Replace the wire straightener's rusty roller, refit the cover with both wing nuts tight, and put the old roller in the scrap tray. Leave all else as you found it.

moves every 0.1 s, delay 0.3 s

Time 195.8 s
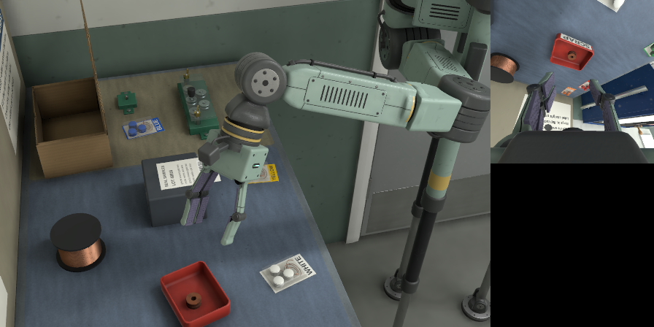C541 R487685424468586460578500438060e591660466

done
